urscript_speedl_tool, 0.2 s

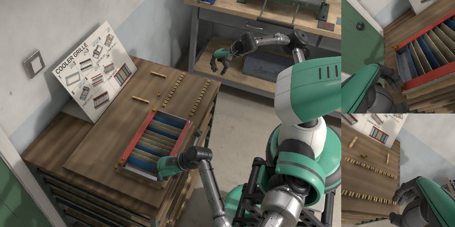R 228 889 1035, 1 100 0, -72 1 69, 22, tips 15 28 125, 24 65 125, 6 65 125, -10 40 66, -22 39 60. L 1 983 557, 0 100 0, 98 0 -22, 32, tips 15 -23 125, 24 -71 126, 7 -68 125, -10 -40 66, -22 -39 59. Base. Camera 1080, 1 75 66, 100 -1 0

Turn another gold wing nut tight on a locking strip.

speedl(in_tool([0.000, 0.000, 0.000, 0.00, 0.00, 0.00]), a=5) # right
rq_move(197) # right
set_thumb([0.000, 0.000, 0.000]) # right
set_index([0.000, 0.000, 0.000]) # right
set_middle([0.000, 0.000, 0.000]) # right
set_ring([0.000, 0.000, 0.000]) # right
set_little([0.000, 0.000, 0.000]) # right
speedl(in_tool([-0.068, -0.064, 0.036, 0.00, 0.00, -0.35]), a=5) # left
rq_move(170) # left
set_thumb([0.000, 0.000, 0.000]) # left
set_index([0.000, 0.000, 0.000]) # left
set_middle([-0.003, -0.010, 0.004]) # left
set_ring([0.000, 0.000, 0.000]) # left
set_little([0.000, 0.000, 0.000]) # left
set_base([0.000, 0.000, 0.00])
